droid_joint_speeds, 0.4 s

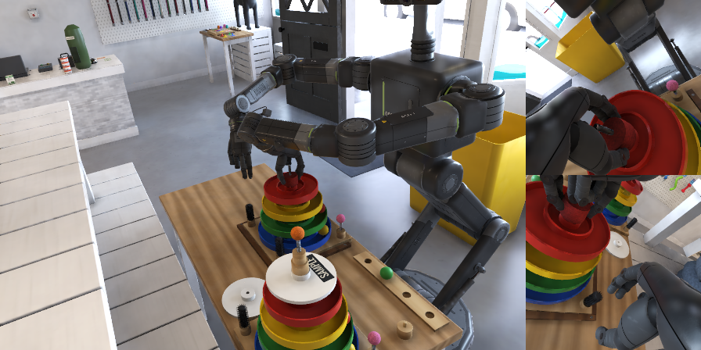R joints 91 64 -98 94 115 -52 -47, 480 -273 203, 0 0 -100, 40 92 0, 49, tips 15 15 124, 23 79 125, 6 79 125, -10 41 66, -21 39 60. L joints 86 -11 -86 50 117 -103 -107, 400 -113 224, 0 0 -100, 99 15 0, 36, tips 15 -20 124, 24 -71 126, 7 -71 125, -10 -43 56, -22 -42 51. Torso joints 295. Base. Camera 890 880 845, -33 -81 -48, -90 42 -10

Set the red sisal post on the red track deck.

[0.00, 0.00, 0.00, 0.00, 0.00, 0.00, 0.00, 0.49, 0.000, 0.000, 0.000, 0.000, 0.000, 0.000, 0.000, 0.000, 0.000, 0.000, 0.000, 0.000, 0.000, 0.000, 0.000, 0.06, 0.07, -0.13, 0.09, 0.17, 0.19, 0.18, 0.63, 0.002, 0.055, 0.012, 0.005, -0.031, 0.006, 0.000, -0.024, 0.006, 0.000, 0.000, 0.000, 0.000, 0.000, 0.000, -0.001, 0.000, 0.000, 0.000]
